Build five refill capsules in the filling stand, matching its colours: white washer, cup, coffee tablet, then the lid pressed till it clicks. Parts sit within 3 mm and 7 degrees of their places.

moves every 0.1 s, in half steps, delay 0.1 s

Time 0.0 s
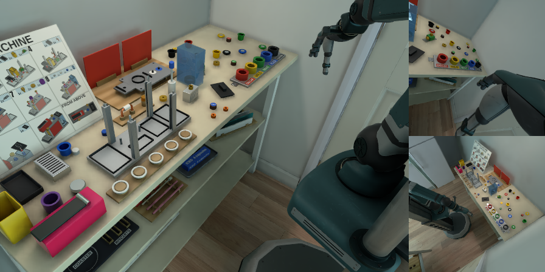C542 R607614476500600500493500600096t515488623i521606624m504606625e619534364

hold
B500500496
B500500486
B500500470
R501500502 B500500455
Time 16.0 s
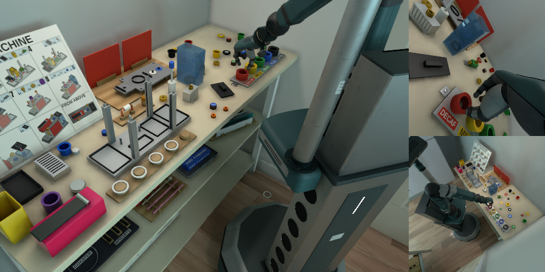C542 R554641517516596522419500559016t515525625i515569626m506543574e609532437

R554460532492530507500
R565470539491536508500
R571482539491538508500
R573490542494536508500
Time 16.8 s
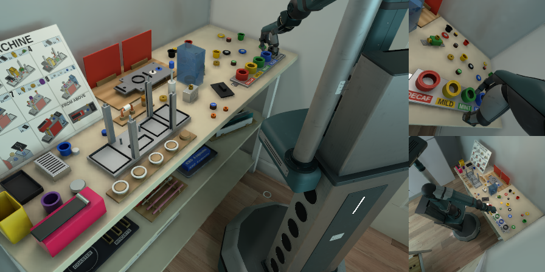C542 R579633530510599505456500590032t515514624i515579626m506543574e612532433

R587510531497538508500
R596520523498538507500
R602530515500536506500
R606540507500538506500
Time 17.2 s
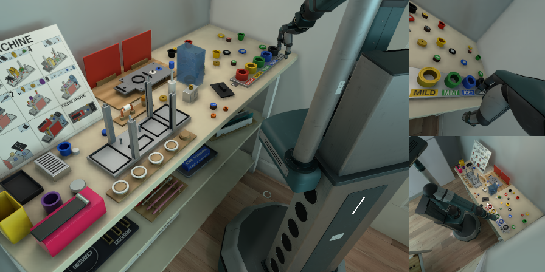C542 R596636536505600501482500598032t515514624i515579626m506543574e611532435

R603550503500538506500
R597566499501534504500
R583584495500528503500
R562600489500518500500
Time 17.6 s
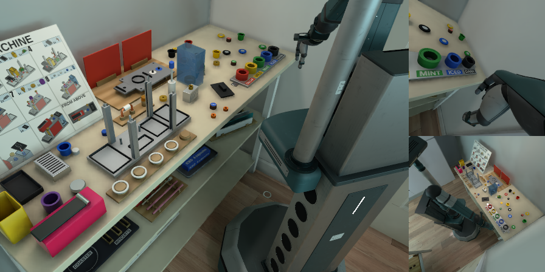C542 R615647536500600500506500600032t515514624i515579626m506543574e612533442

R539610487502510499500
R523616483502506499500
R514616483
R507616481500502500500
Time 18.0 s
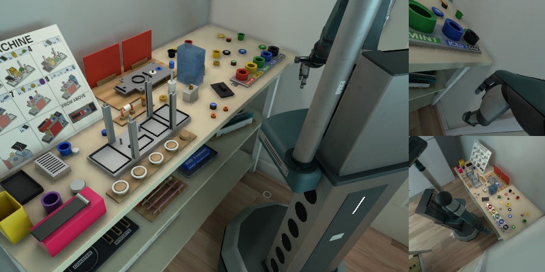C542 R622672533500600500514500599032t515514624i515579626m506543574e616540468

R502614477
R498614473
R494610468
R489608462500498500500
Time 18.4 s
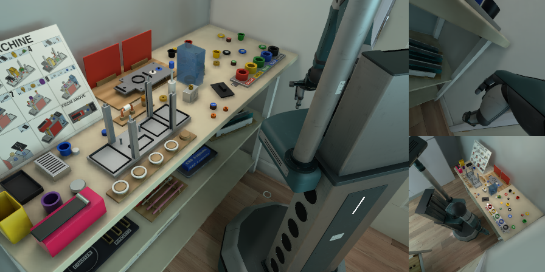C542 R621696527500600500515500599032t515514624i515579626m506543574e620555491

R488606458500496500500
R485604455
R484604451500496500500
R480602446500496500500
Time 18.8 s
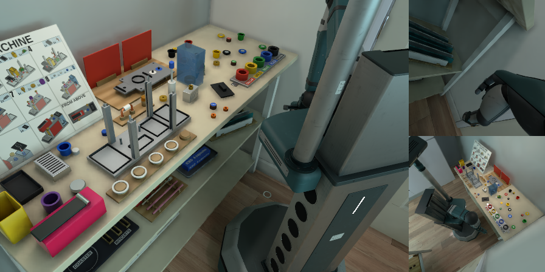C542 R619715520500600500513500599032t515514624i515579626m506543574e621572505

R480600443500494500500
R479596442500494500500
R480596440500494500500
R479596439500494500500
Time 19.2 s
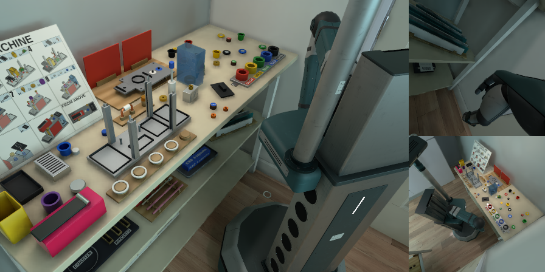C542 R614736508500600500509500600032t515514624i515579626m506543574e619600516

R478598440500492500500
R476598444500490500500
R474598446500490500500
R474598448501490502500
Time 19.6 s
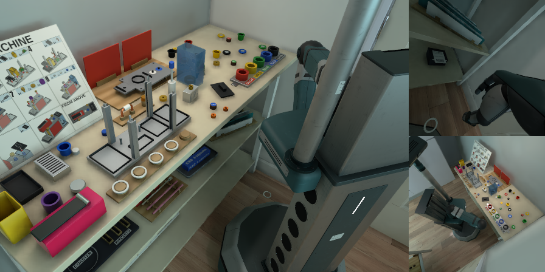C542 R609759495500600500502500600032t515514624i515579626m506543574e613634517

R476592454501488502500
R481572466500490500500
R486548478500492500500
R492524488
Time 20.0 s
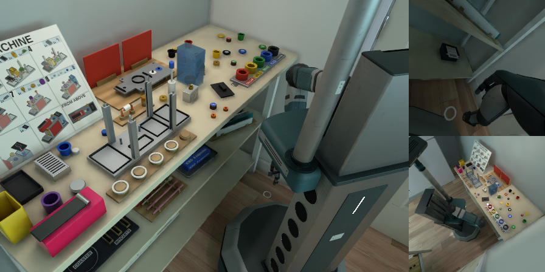C542 R605774487500600500495500600032t515514624i515579626m506543574e608651512

hold
hold
hold
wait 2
R500508500e500508500
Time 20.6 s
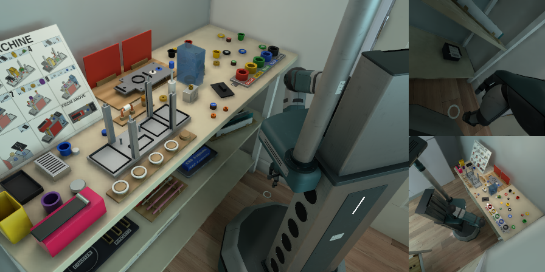C542 R605775486500600500494500600032t515514624i515579626m506543574e607652511

R500524500e500522500
R500542500e500538500
R500552500e500548497
R500548500e500546500
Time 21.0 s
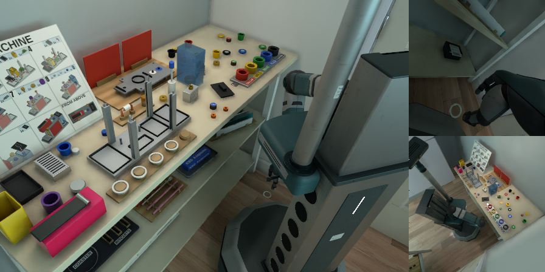C542 R605781486500600500494500600032t515514624i515579626m506543574e607659511

R500544500e500542500
R500540500e500538503
R500542500e500540500
R500538500e501538502
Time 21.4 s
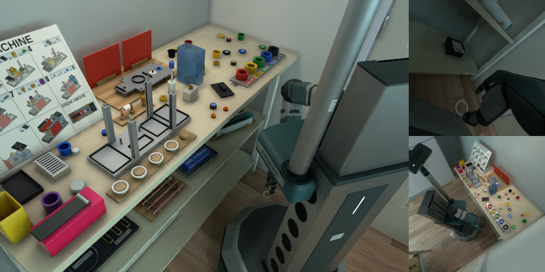C542 R605789487500600500494500600032t515514624i515579626m506543574e607666511

R500526500e500528506
hold
hold
hold
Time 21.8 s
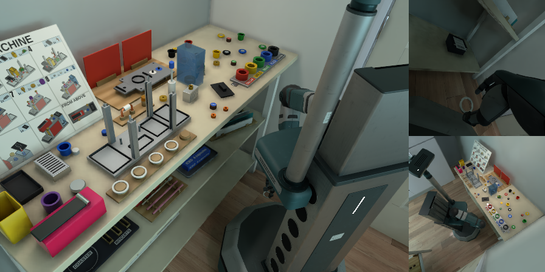C542 R605795487500600500494500600032t515514624i515579626m506543574e607672512

hold
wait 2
Rt500495501i500506501
Rt500486501i500515500
Rt500479500i500522499
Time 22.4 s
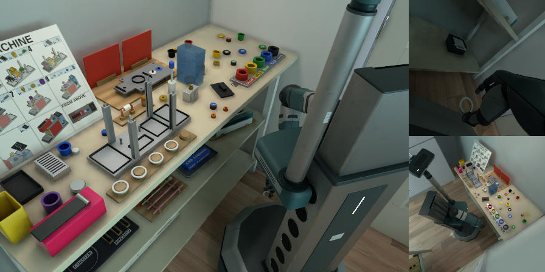C542 R605795487500600500494500600041t515509625i515586627m506543574e607672511

Rt500479498i500520497
hold
hold
hold
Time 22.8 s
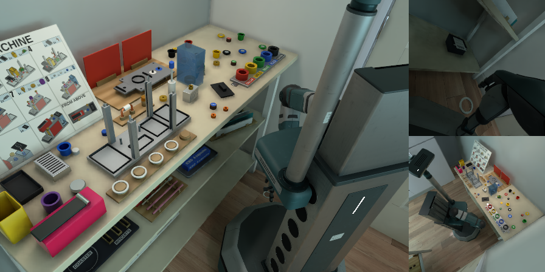C542 R605795487500600500494500600069t515490624i515605624m506543574e607672511

hold
R503516503t500513501i500491501
R505528506499502498500t500516500i500488501
R505524506t500514499i500487501
Rt500510493i500488491
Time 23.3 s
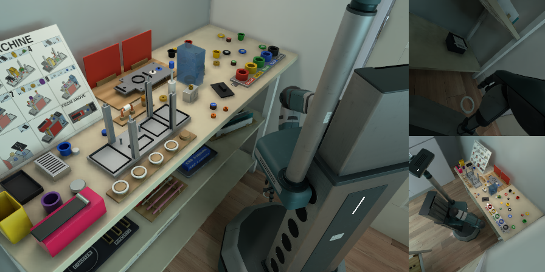C542 R605798487500600500495500600057t515499624i515597625m506543574e608673511

Rt500510486i500487485
Rt500509490i500492492
Rt500505498i501497500m500500499
Rt500502495i500499495m500500501
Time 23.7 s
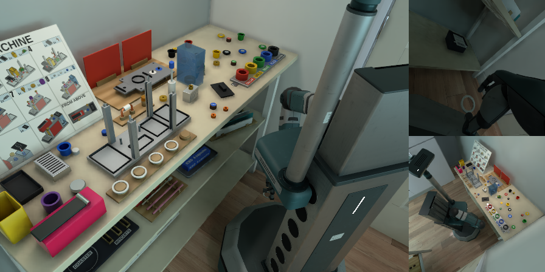C542 R606799488500600500495500600034t516513613i515581613m506543574e608674510

R498502501t500502496i500498498m500501500
R497514500t500501494i500499493m500500501
R497526500t500501499i500500501m500500499
R497524500500500500500t500499498i500500496m500500501
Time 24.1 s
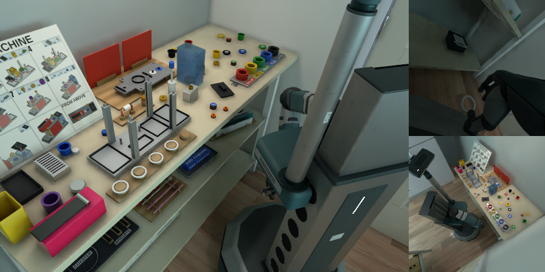C542 R605801487500600500495500600031t516516609i515579611m506544574e608676509

R500516500i500500498
hold
R500502500
hold
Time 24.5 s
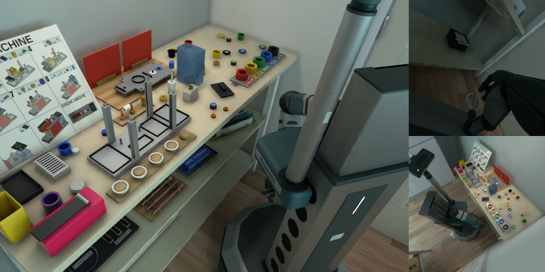C542 R605804487500600500495500600032t516515607i516579609m506544575e608677509

Rm500500499
hold
R500506503
R500512503
R501512502
hold
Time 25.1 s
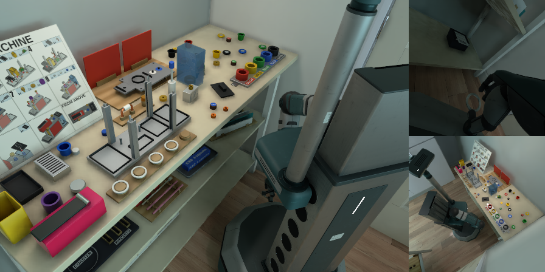C542 R605805488500600500495500600032t516515607i516579609m506544574e608679508

hold
hold
R500500500494500500500
R498502501490500501500
hold
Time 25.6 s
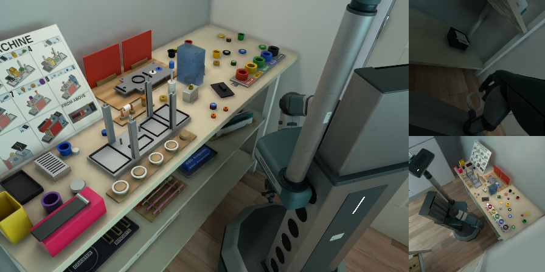C542 R605806488500600498495502600032t516515607i516579609m506544574e608678508

R501500502497500500500
hold
hold
hold
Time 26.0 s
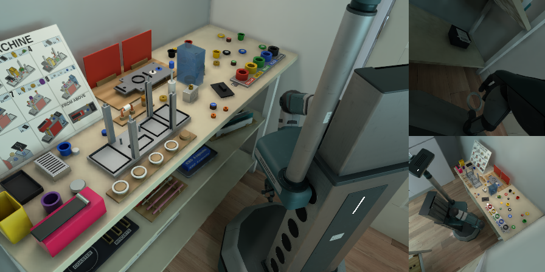C542 R605806488500600495495505600032t516515607i516579609m506544574e608677509

Rt501505499i501495499
hold
Rt501505499
Rt500501500
Rt500502500i500497499m500500498
Rt500499500i500499500m499500500
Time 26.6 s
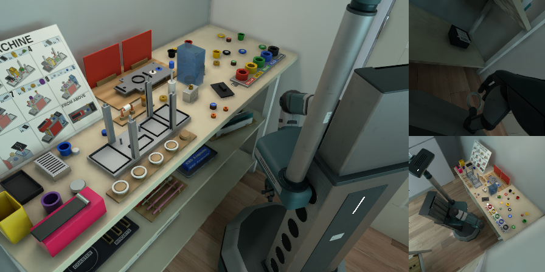C542 R605806488500600495495505600023t516520606i517573607m506544573e608677509

Rt500502499i500497499m500500499
R500498500t500499500i500499500m500500501
R500490500t500502500i500497500m500500499
R500480500498500501500t500499500i500500501m500500501
R500474500496500501500t500502500i500498500m500500499
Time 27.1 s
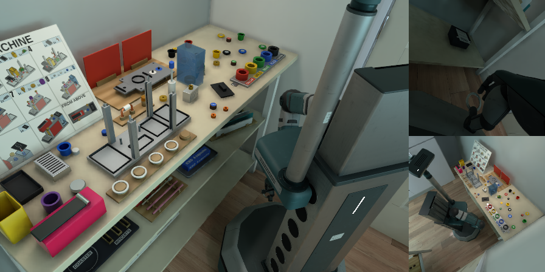C542 R605805488500600495495505600022t516521606i517571607m506544573e608676509

R500472500493500501500t501505500i501495500m500500501
R500480500494500500500
Rt501504500
Rt500503500
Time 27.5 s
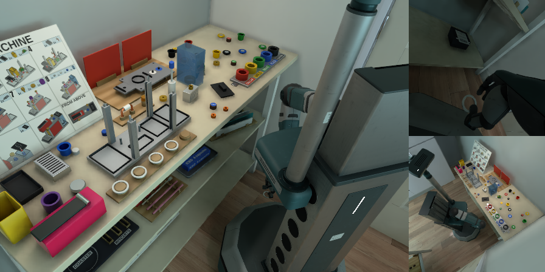C542 R605800488500600491496509600014t517526606i518566607m506544574e608671512

hold
Rt499500500
Rt500500499i500497499m500500499 B500500499
Rt500499500i500499500m500500501 B500500489
Rt501502499i500497499m500500499 B500500472
Rt501501500i500500501m500500501 B500500453
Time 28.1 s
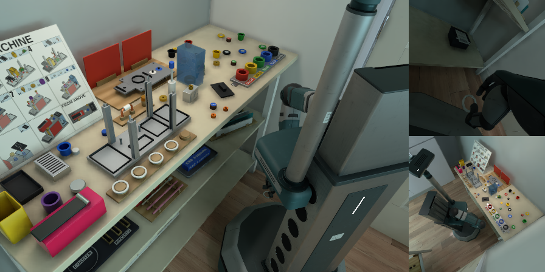C542 R607800488500600491497509600012t517527606i518564607m506544574e611671512

R501500502i499501501 B500500443
Rt500500501 B500500442
Ri500501500 B500500451
B500500468
